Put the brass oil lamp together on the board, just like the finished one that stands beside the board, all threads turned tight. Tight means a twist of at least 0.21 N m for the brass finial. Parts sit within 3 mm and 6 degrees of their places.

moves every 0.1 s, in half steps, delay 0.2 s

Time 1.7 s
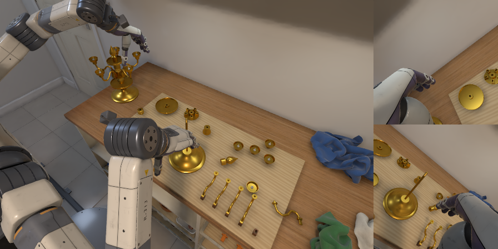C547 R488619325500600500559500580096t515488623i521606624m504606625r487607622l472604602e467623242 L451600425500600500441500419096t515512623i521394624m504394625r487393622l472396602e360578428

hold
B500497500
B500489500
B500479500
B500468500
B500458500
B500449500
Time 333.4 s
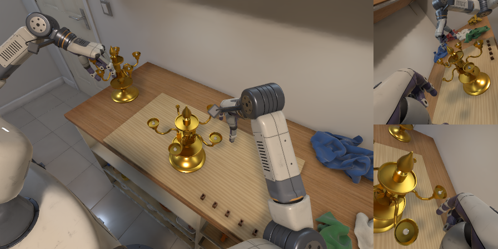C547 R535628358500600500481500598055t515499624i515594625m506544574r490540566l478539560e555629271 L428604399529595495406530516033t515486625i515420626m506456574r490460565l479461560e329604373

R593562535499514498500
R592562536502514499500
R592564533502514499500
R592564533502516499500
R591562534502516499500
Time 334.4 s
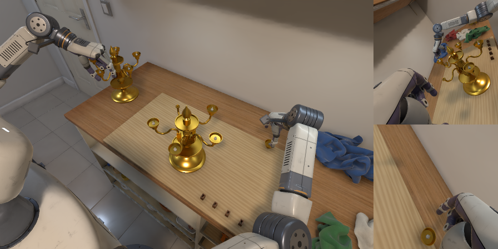C547 R586661376499600499508501600055t515499624i515594625m506544574r490540566l478539560e550631281 L428604399529595495406530516033t515486625i515420626m506456574r490460565l479461560e329604373

R527518514
hold
hold
hold
hold
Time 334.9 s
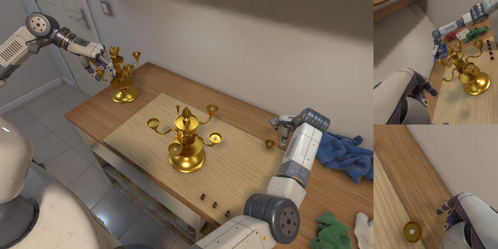C547 R592666378500600500511500599055t515499624i515594625m506544574r490540566l478539560e547628288 L428604399529595495406530516033t515486625i515420626m506456574r490460565l479461560e329604373

R488510500t500505500i500495500
R478520502
R475532501t500505500i500495500
R479534501t500505500i500495500
R486538499501500502500t500505500i500494500
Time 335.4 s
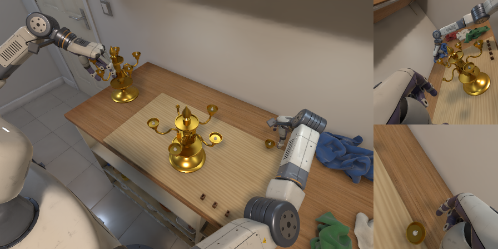C547 R590668379501600500511500599049t515503624i515590625m506544574r490540566l478539560e547632285 L428604399529595495406530516033t515486625i515420626m506456574r490460565l479461560e329604373

R493534500t500505500i500495500
R497532499t500504500i500495500
R498524501t500504500i500495500
R498516501t500504500i500495500
R500506500t500504500i500495500
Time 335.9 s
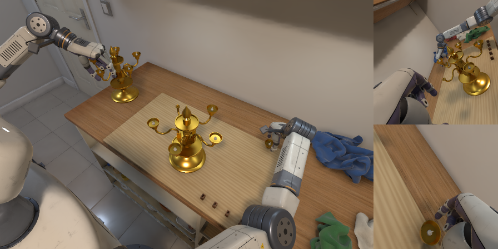C547 R587677379500600500511500599038t515510624i515581625m506544574r490540566l478539560e546637284 L428604399529595495406530516033t515486625i515420626m506456574r490460565l479461560e329604373

Rt500504500i500495500
Rt500504500i500495500
Rt500504500i500495500
Rt500504500i500501500
Rt500504500
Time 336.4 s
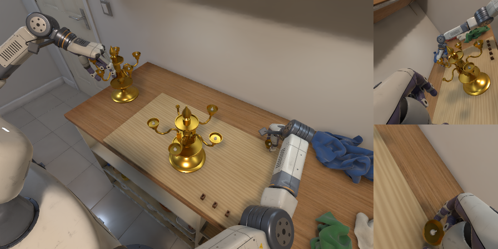C547 R587678379500600500511500599028t515516624i515574625m506544574r490540566l478539560e546637284 L428604399529595495406530516033t515486625i515420626m506456574r490460565l479461560e329604373

Rt500504500
Ri500494499l501500499
Rt501507499i501489499m500500497r500500498l501501498
Rt501511498i502486498r500500497l501500497
Rt501512498i501488498m500500497r500500497l501500497
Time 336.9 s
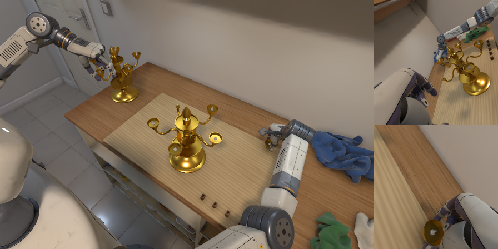C547 R587678379500600500511500599024t515520624i515574625m506544574r490540566l479539559e546637284 L428604399529595495406530516033t515486625i515420626m506456574r490460565l479461560e329604373

Rt501514497i501487497m500500497r500500497
Rm500500497r500500497l500500497
Rm500500497r500500497
Rt500513497m500500497r500500497l500500498
Rt500512498m500500497r500501497l500501498
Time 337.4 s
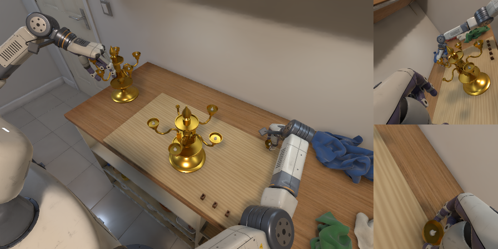C547 R587678379500600500511500599022t515521624i515572625m506544569r490540561l479539555e546637284 L428604399529595495406530516033t515486625i515420626m506456574r490460565l479461560e329604373

hold
Rt501513498m500500497r500501498l500501498
R498482501
R495460503
R475438513m500501499r499501499l500501499
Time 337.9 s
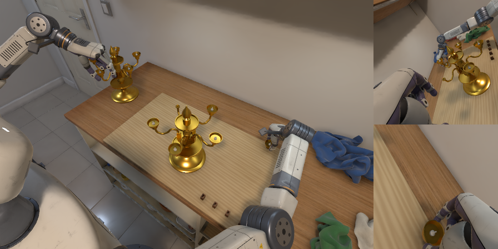C547 R587678379500600500511500599023t515520624i515572625m506544564r490541557l478540552e546637284 L428604399529595495406530516033t515486625i515420626m506456574r490460565l479461560e329604373

R447430525e507478503
R428426536497500499500
R420426538r500502499l500501500
R418426542
R419428539
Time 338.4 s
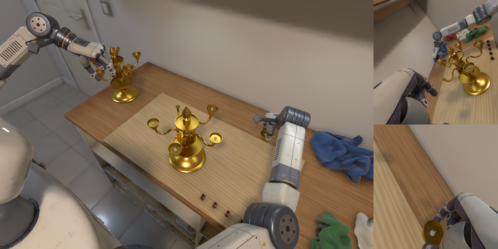C547 R576662384500600499511501599023t515520624i515572625m506545563r490542556l478541551e547632287 L428604399529595495406530516033t515486625i515420626m506456574r490460565l479461560e329604373

R419428539
R417428540
R417426540497500499500
R417426540
R417430536
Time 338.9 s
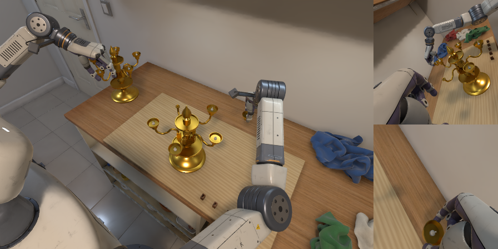C547 R555644394500600499511501599023t515520624i515572625m506545563r490543555l478542551e542624297 L428604399529595495406530516033t515486625i515420626m506456574r490460565l479461560e329604373

R410436533
R403444525
R397454515497500499500
R393466504e477480523
R386478493e480496517
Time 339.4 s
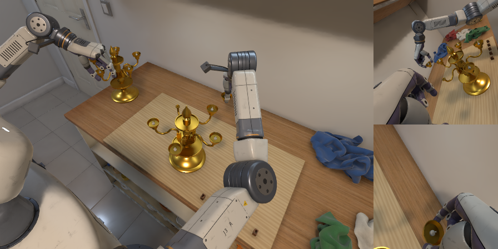C547 R532627402501600498511502599023t515520624i515572625m506545563r490543555l478542551e533616307 L428604399529595495406530516033t515486625i515420626m506456574r490460565l479461560e329604373

R388490483e481506516
R388500476498500501500
R393506473
R396508474e478506518
R421512482e492492507
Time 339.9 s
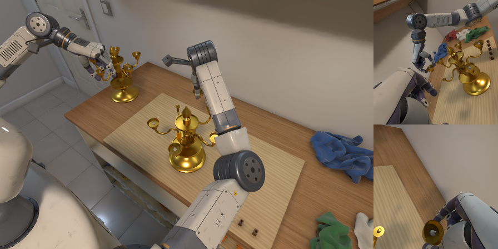C547 R503624399501600497512503599023t515520624i515572625m506545563r490543555l478542551e528617311 L428604399529595495406530516033t515486625i515420626m506456574r490460565l479461560e329604373

R452514489e498490504
R483514494498500501500
R496508498
Rt500514497
hold
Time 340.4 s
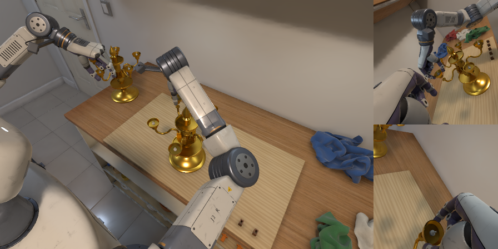C547 R489627395501600496512504599023t515520624i515572625m506545563r490543555l478542551e527617312 L428604399529595495406530516033t515486625i515420626m506456574r490460565l479461560e329604373

hold
hold
R500502500
R500504500501500502500
R500506500502500503500
